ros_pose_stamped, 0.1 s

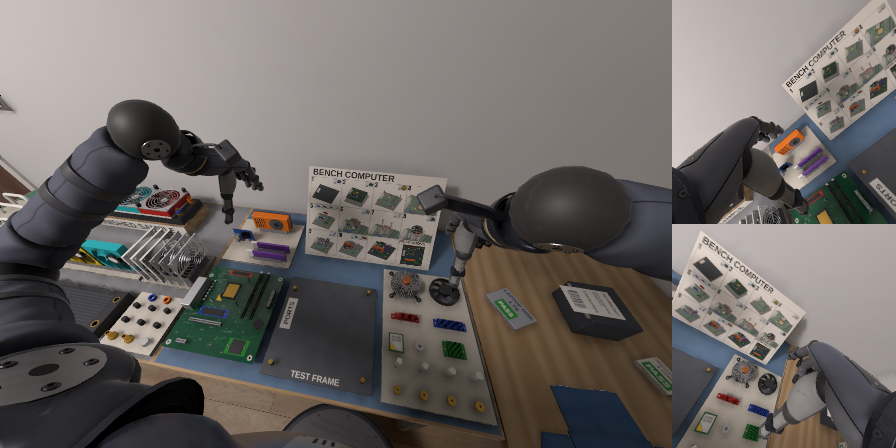R 428 -110 315, 0 0 -100, 100 0 0, 72, tips 15 -12 123, 16 105 124, 6 44 75, -10 40 66, -21 39 60. L 447 327 322, 0 0 -100, -100 0 0, 96, tips 15 12 123, 21 -106 124, 4 -106 125, -13 -107 122, -28 -104 102. Base. Head 16 45. Camera 130 23 638, 68 20 -71, 28 -96 0
right_pose: {position: {x: 0.4283, y: -0.1098, z: 0.3149}, orientation: {x: -0.707, y: -0.707, z: 0.001, w: 0.000}}
right_gripper: {position: 0.0718}
right_thumb: {thumb_x: 0.0151, thumb_y: -0.0123, thumb_z: 0.1230}
right_index: {index_x: 0.0156, index_y: 0.1055, index_z: 0.1238}
right_middle: {middle_x: 0.0060, middle_y: 0.0436, middle_z: 0.0746}
right_ring: {ring_x: -0.0101, ring_y: 0.0400, ring_z: 0.0660}
right_little: {little_x: -0.0210, little_y: 0.0389, little_z: 0.0600}
left_pose: {position: {x: 0.4466, y: 0.3267, z: 0.3221}, orientation: {x: 0.707, y: -0.707, z: 0.000, w: 0.001}}
left_gripper: {position: 0.0960}
left_thumb: {thumb_x: 0.0151, thumb_y: 0.0120, thumb_z: 0.1231}
left_index: {index_x: 0.0211, index_y: -0.1057, index_z: 0.1242}
left_middle: {middle_x: 0.0040, middle_y: -0.1062, middle_z: 0.1253}
left_ring: {ring_x: -0.0125, ring_y: -0.1069, ring_z: 0.1215}
left_little: {little_x: -0.0281, little_y: -0.1044, little_z: 0.1022}
base: {forward: 0.0000, left: 0.0000, turn_left: 0.000}
head: {pan: 0.281, tilt: 0.784}

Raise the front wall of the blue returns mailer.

right_pose: {position: {x: 0.4270, y: -0.1102, z: 0.3154}, orientation: {x: -0.707, y: -0.707, z: 0.000, w: 0.000}}
right_thumb: {thumb_x: 0.0149, thumb_y: -0.0120, thumb_z: 0.1231}
right_index: {index_x: 0.0155, index_y: 0.1056, index_z: 0.1240}
right_middle: {middle_x: 0.0064, middle_y: 0.0434, middle_z: 0.0749}
right_ring: {ring_x: -0.0103, ring_y: 0.0404, ring_z: 0.0661}
right_little: {little_x: -0.0207, little_y: 0.0389, little_z: 0.0599}
left_pose: {position: {x: 0.4451, y: 0.3255, z: 0.3229}, orientation: {x: 0.707, y: -0.707, z: 0.000, w: 0.000}}
base: {forward: 0.0000, left: 0.0000, turn_left: -0.073}
